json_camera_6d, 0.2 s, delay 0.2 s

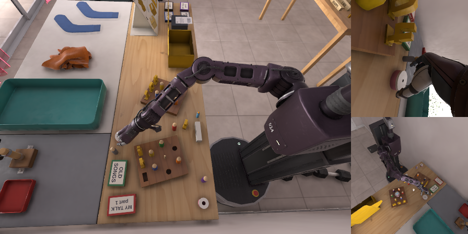R -233 91 767, -55 10 83, -51 75 -43, 50, tips 13 -3 104, 13 82 105, 5 37 62, -8 34 56, -18 32 50. Camera 775, 4 -47 -88
{"arm": {"position": [-0.233, 0.091, 0.767], "rotation": [0.660, 0.659, 0.361, -0.512, 0.746, -0.426], "gripper": 0.050, "thumb": [0.013, -0.003, 0.104], "index": [0.013, 0.082, 0.105], "middle": [0.005, 0.037, 0.062], "ring": [-0.008, 0.034, 0.056], "little": [-0.018, 0.032, 0.050]}}

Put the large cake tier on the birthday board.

{"arm": {"position": [-0.236, 0.091, 0.768], "rotation": [0.658, 0.645, 0.389, -0.491, 0.759, -0.427], "gripper": 0.050, "thumb": [0.013, -0.003, 0.104], "index": [0.013, 0.082, 0.105], "middle": [0.005, 0.037, 0.062], "ring": [-0.008, 0.034, 0.055], "little": [-0.018, 0.032, 0.050]}}
